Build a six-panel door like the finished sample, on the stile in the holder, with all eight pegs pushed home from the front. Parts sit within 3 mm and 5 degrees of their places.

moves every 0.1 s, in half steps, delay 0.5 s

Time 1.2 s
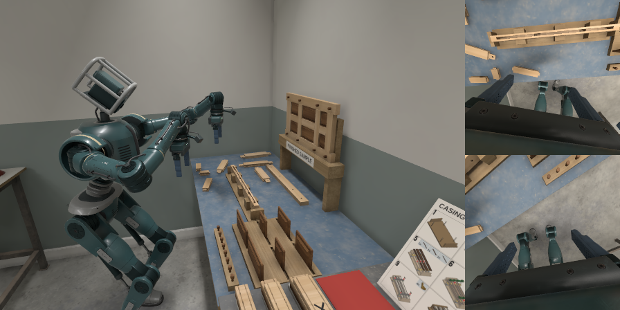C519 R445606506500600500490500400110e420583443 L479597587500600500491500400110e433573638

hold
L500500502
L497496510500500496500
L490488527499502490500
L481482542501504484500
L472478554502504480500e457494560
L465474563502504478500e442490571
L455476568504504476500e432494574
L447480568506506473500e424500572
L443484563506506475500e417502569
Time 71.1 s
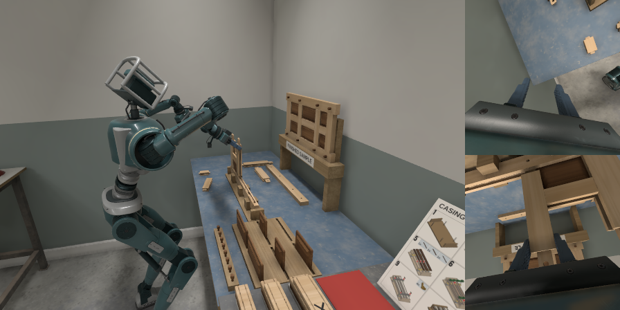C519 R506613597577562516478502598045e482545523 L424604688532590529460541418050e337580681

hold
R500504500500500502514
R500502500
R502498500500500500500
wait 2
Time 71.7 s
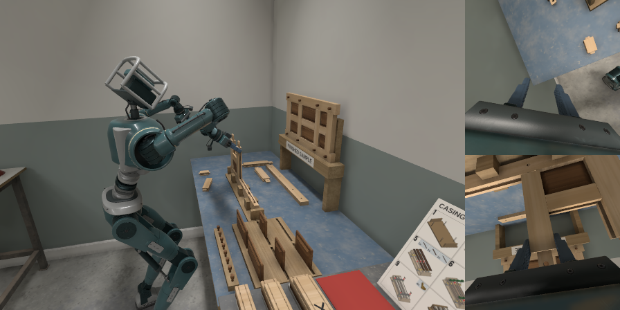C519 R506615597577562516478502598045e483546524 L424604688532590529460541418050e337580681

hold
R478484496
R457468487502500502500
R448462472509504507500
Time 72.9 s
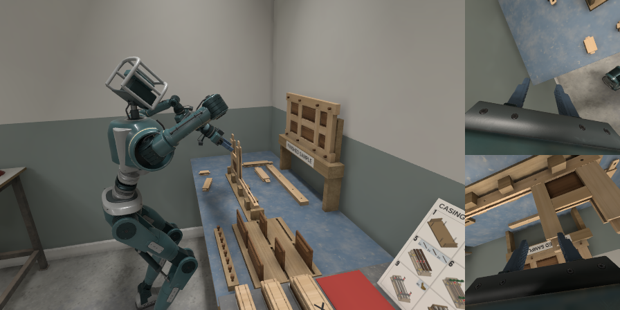C519 R495608583570569519488486598054e483542508 L424604688532590529460541418050e337580681

R505522419520522524500e471544388
R505522419518522525500
R505522419516522527500
R506522421516522527500
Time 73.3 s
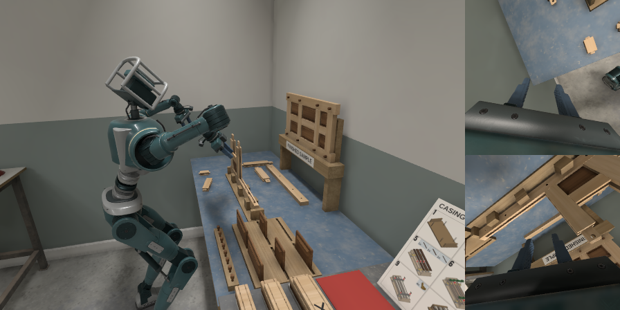C519 R496614564559578522508467594038e484550485 L424604688532590529460540418050e337580681

R504522423516522525500
R504522421514524525500
R506520421512524527500
R506520421512524527500
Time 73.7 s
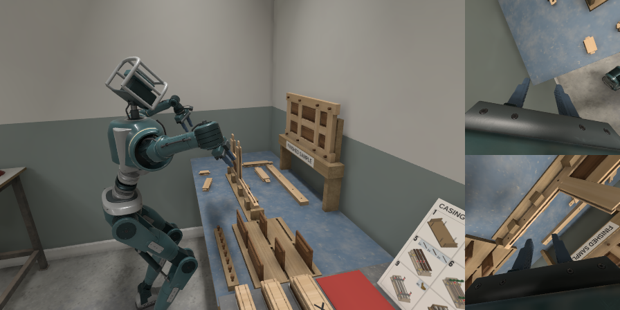C519 R497618549549584524527459587038e476561461 L424604688532590529460540418050e337580681

R506520421510526525500
R504522421508526525500
R504522421508526527500
R505520419508526527500e444546476
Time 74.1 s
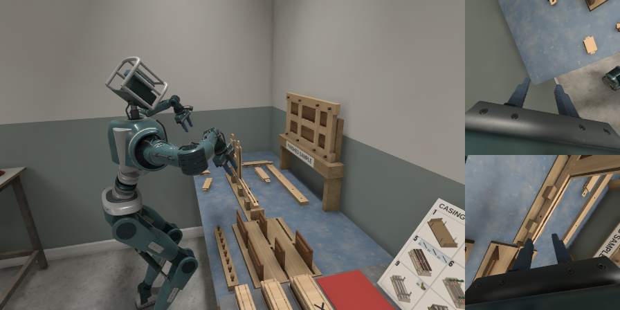C519 R498622533537589527549457576038e463575444 L424604688532590529460540418050e337580681

R505520419508526527500e451544484
R504520419506526526500e459538491
R503522417504526528500
R505522417502526528500
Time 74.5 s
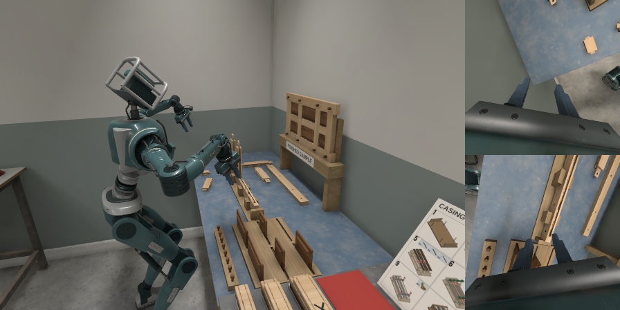C519 R499627514522593528572465560038e449587436 L424604688532590529460540418050e337580681

R505522419502526528500
R504524421500526526500
R504526425500526526500e490508499
R502534448500520520500
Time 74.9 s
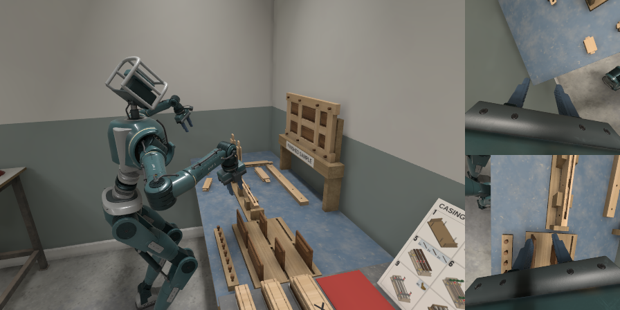C519 R500631499511595530586476545038e440595433 L424604688532590529460541418050e337580681

R502540472499514514500
R501532490
R500520498
R500510500
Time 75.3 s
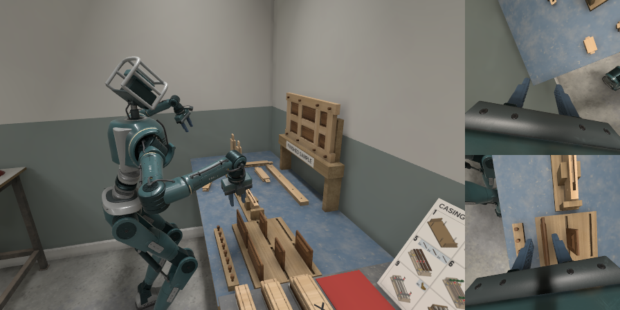C519 R501636482498595530596494528038e436597433 L424604688532590529460541418050e337580681

hold
hold
hold
hold
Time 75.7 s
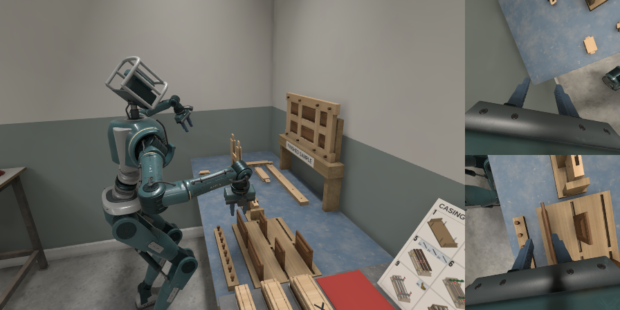C519 R501642479494595530598500522038e436596433 L424604688532590529460541418050e337580681

R514506505500500502500
R525516506498500504500
R520536504
R506552502
R500560500e504480498
R500558500500500498489e508476499
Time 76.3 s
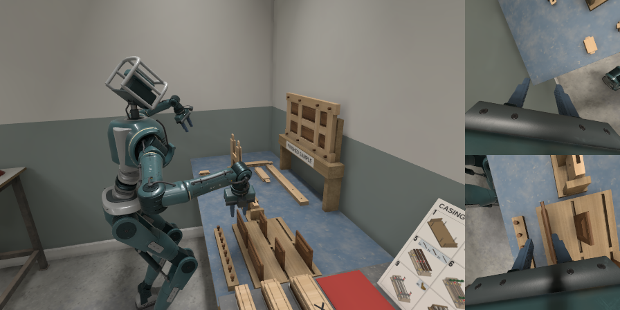C519 R501643479494595530598500522038e437596433 L424604688532590529460541418050e337580681

R500542500e510482501
R502524500
R500510500
hold
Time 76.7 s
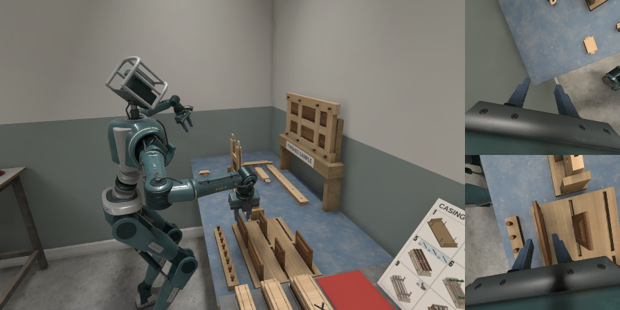C519 R505651480492595529598502522038e441592433 L424604688532590529460541418050e337580681

hold
R500500500500500500473
hold
hold
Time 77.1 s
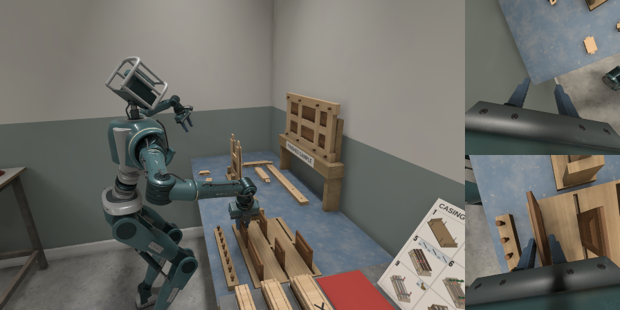C519 R505659479492595529598501522027e442589433 L424604688532590529460541418050e337580681

hold
R500498500
R500484500
R500468500
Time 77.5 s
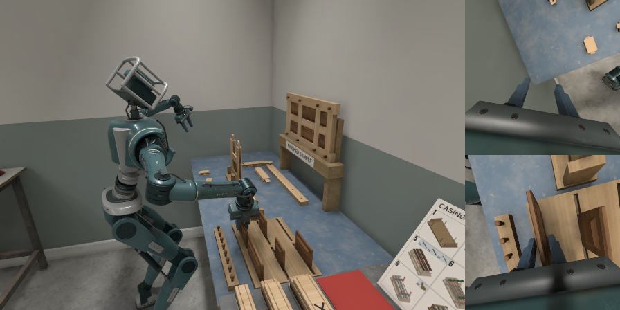C519 R505659479492595529598501522017e442589433 L424604688532590529460541418050e337580681

R500448500
R500440500
R500450500
R500470500
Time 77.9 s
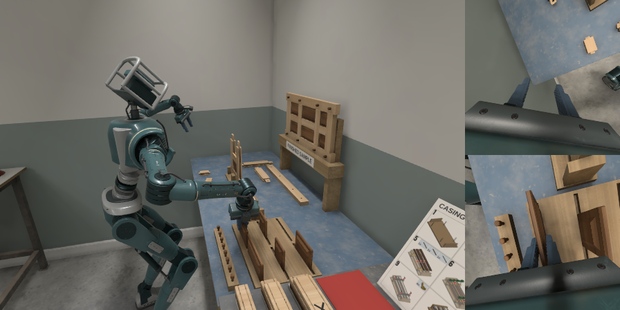C519 R505658479492595529598501522016e442589433 L424604688532590529460541418050e337580681

hold
R500496500
hold
hold
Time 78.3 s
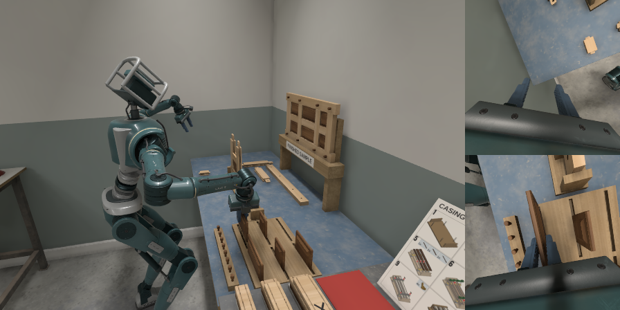C519 R505648479493595529598501522016e440590433 L424604688532590529460541418050e337580681

R501490508
R502482520
R505470538
R508462554
R510450571
R511444583
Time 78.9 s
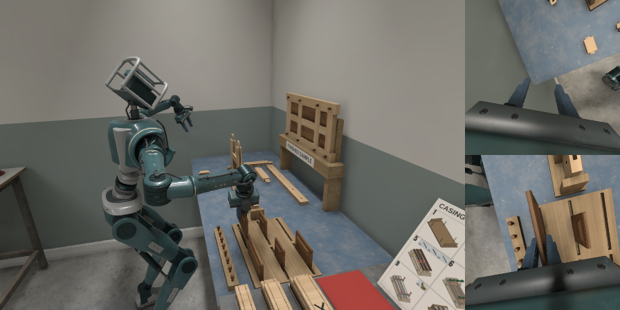C519 R505646479492595529598501522016e440590433 L424604688532590529460541418050e337580681

R511440589502500500500
R511442589
R511442587
R509442588
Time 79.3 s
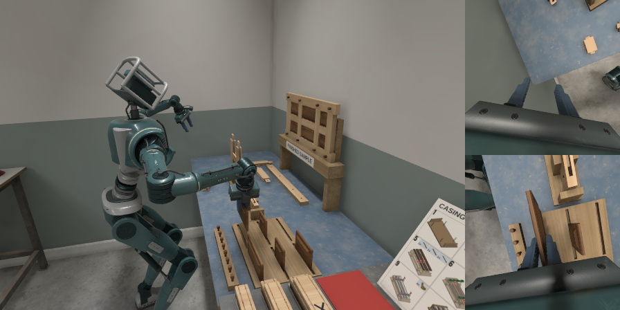C519 R506639488492595529598501522016e446587435 L424604688532590529460541418050e337580681

R511440587e554456542
R511440587e554450550
R511440587502502500500e551448554
R511444587
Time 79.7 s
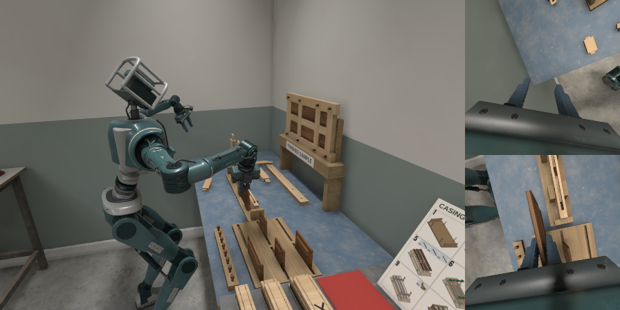C519 R508627507492595529598501522016e459580441 L424604688532590529460541418050e337580681

R511442587
R511442587
R511440587502500498500
R511442587
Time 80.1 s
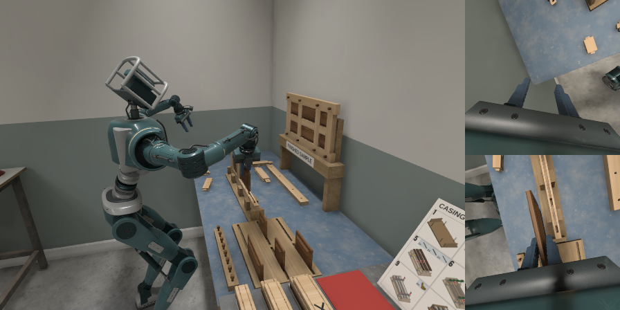C519 R510615525492595529598501522016e470570451 L424604688532590529460541418050e337580681

R511442587e526454578
R509446588
R506456576
R503472560
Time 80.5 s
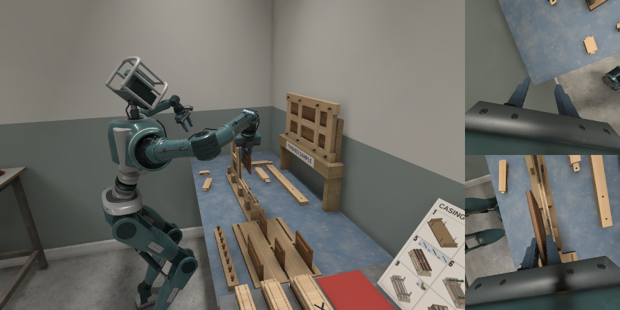C519 R513603544493595530598501521016e479561466 L424604688532590529460541418050e337580681

R499488542
R496500528
R495504514
R498502506
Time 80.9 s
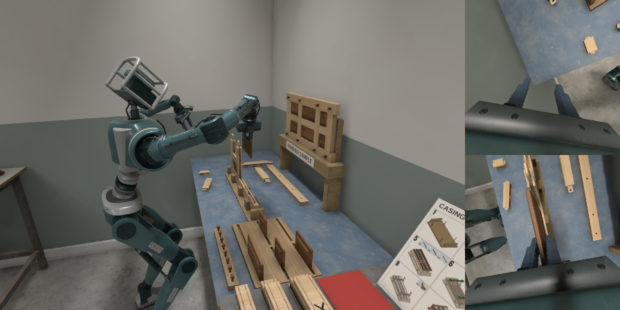C519 R515591562493595530598500521016e484553482 L424604688532590529460541418050e337580681

hold
R500498502
hold
hold
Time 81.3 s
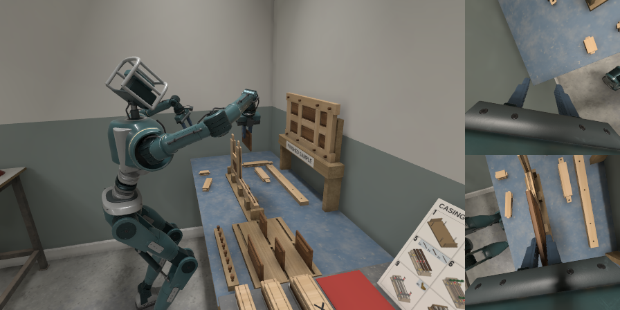C519 R515589571494595530598500521016e485552488 L424604688532590529460541418050e337580681

hold
R484522505
R471540512500498500500e501506492
R477538510e500502494
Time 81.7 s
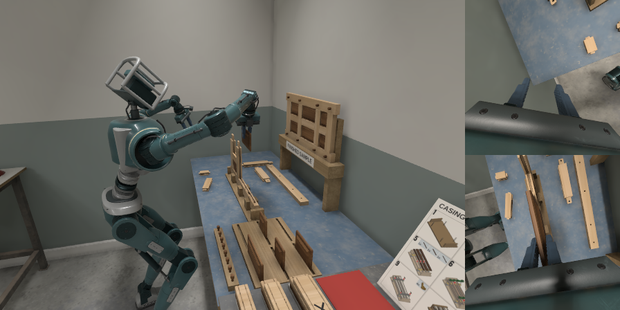C519 R515589571494595531598500521016e485552488 L424604688532590529460541418050e337580681

R490518503e500502498
R498512500
R500514500
R500514500
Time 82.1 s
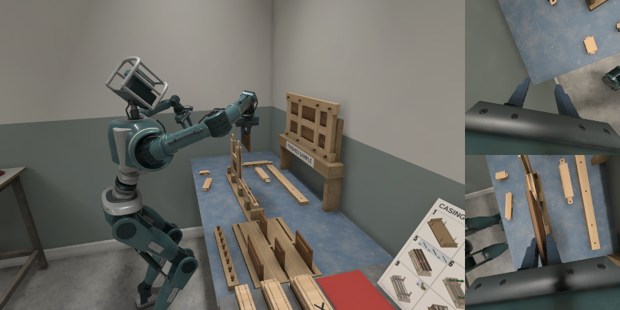C519 R512594572494595531598500521016e486553487 L424604688532590529460541418050e337580681

R500514500
hold
hold
hold
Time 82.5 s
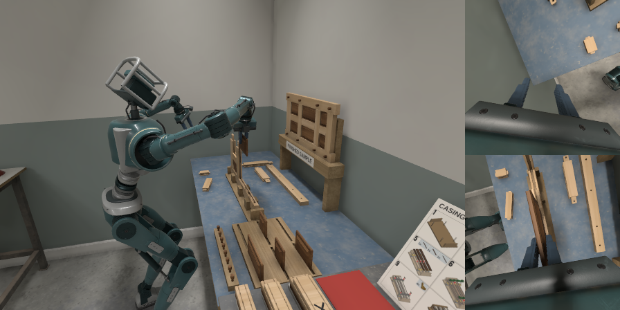C519 R510598573493595531598500522016e486553487 L424604688532590529460541418050e337580681

R500514500
R500532500
R500558500
R500576500e508526495
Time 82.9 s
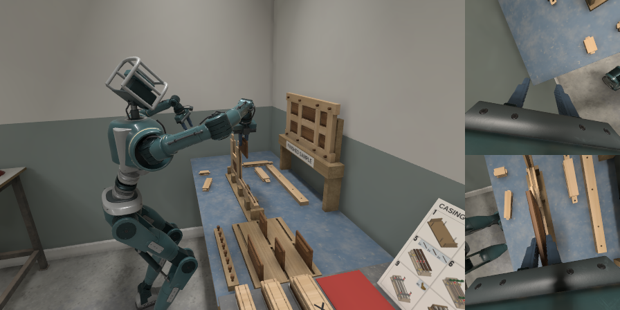C519 R510600573493595531598500522016e486554486 L424604688532590529460541418050e337580681

R500588500e508528495
R500588500e510532499
R500588500e510532501
R502588500e508530503
R500586500
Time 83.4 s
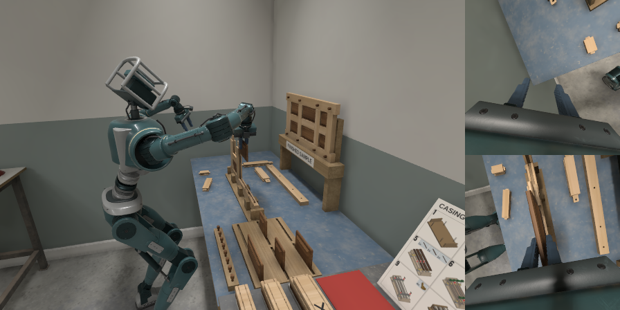C519 R510608573493595530598500522016e487559486 L424604688532590529460541418050e337580681

R500582500
R500556502
R500530502
R500514502
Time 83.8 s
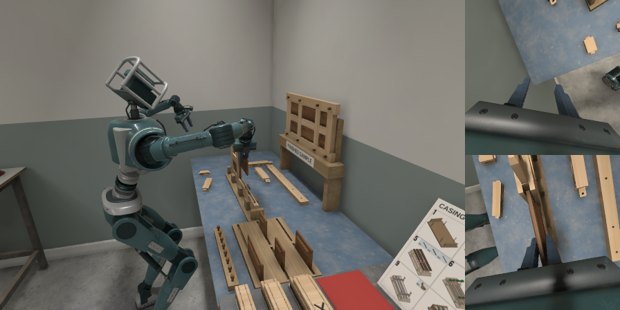C519 R510627573493595531598500522016e489565486 L424604688532590529460541418050e337580681

R500514500
R500512502
R502510502
hold
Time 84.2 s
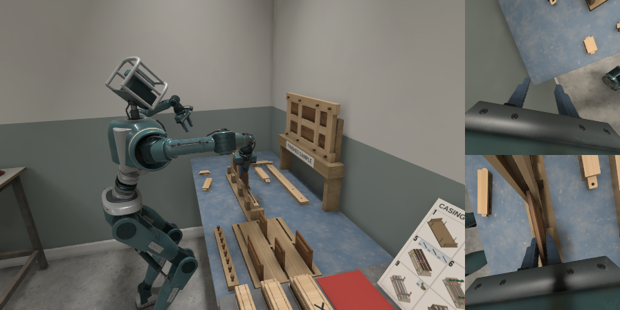C519 R510642573493595531598500522016e491571487 L424604688532590529460541418050e337580681

R502502500
hold
hold
R500502500502500500514
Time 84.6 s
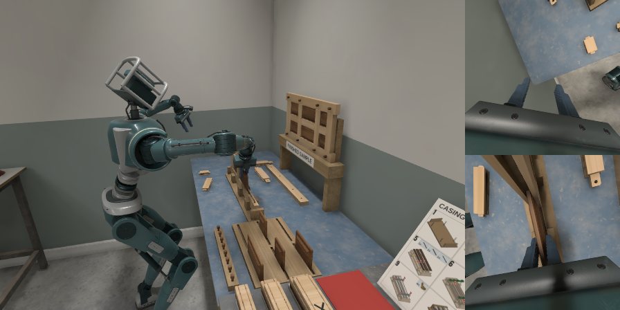C519 R510645574493595530598500522016e491572488 L424604688532590529460541418050e337580681

hold
hold
R500500500500500500500
hold
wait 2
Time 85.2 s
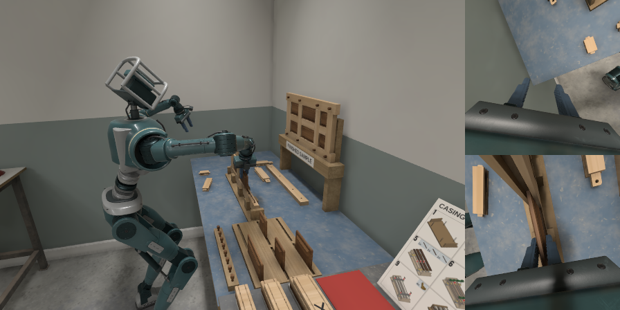C519 R510645574493595530598500521023e491572488 L424604688532590529460541418050e337580681

R501476492 L507510485500508506508
R503450484e493476485 L515524467501516512500
R504424478e488466477 L526540444501526516500
R504414470498502498500e483462469 L534550429501530518500e553504516
R506418451496506494500 L540556421499534518500
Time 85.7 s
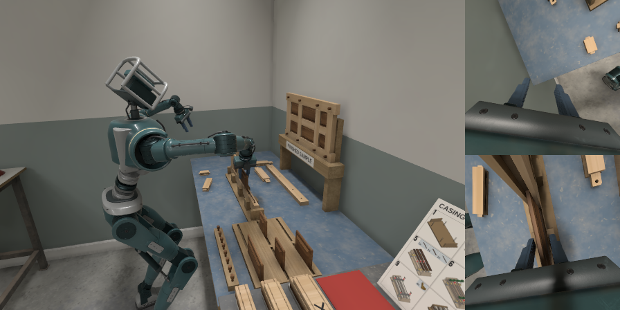C519 R510645574493595531598500521030e491572488 L424604688532590529460541418050e337580681

R508432431495510488500 L540556421499534518500
R507450415493516485500 L538558419499534518500
R507460407491518483500 L538556419499534516500
R508464403491518483500e454496425 L538554423497534516500
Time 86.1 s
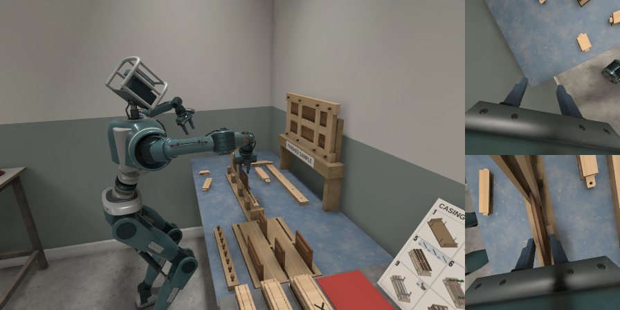C519 R511634570493595531598500521030e489566483 L428610680528593526446537424058e345581683

R508464401490520481500 L538554423495536516500
R508466403492520481500 L538554423495536516500e585520489
R508466403492520481500 L538554423497534514500e583518485
R508466403492518481500 L538554423495534512500
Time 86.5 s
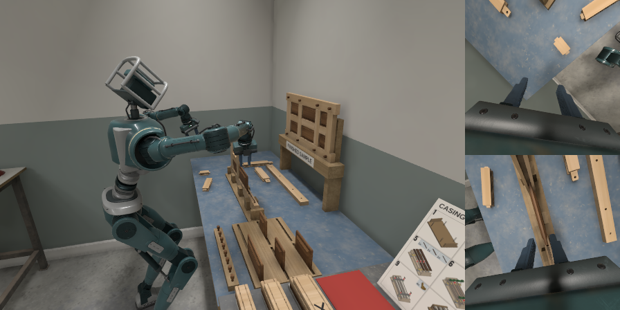C519 R512620555505596527599492512030e481563468 L437622662521596520425528440058e362585685

R506466403492518481500 L538556421493536513500
R507468413495516482500 L538556421493536513500
R506472427495514486500 L540558419493536513500
R506482449495510488500 L540558419493536511500
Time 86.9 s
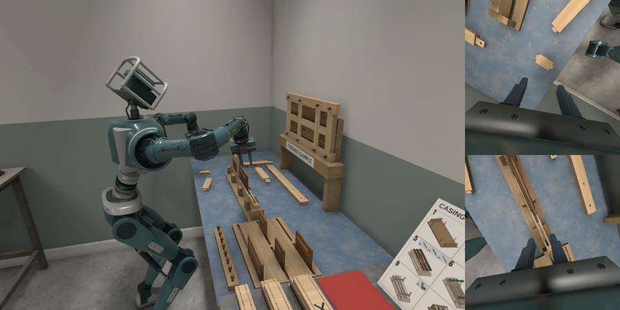C519 R514613535521596520598478500030e471566453 L445633646513598513409517461058e380589683

R503488468497508492500 L536560425493534509500
R501494484 L526558448495526506500
L514554471496516504500
L505538490
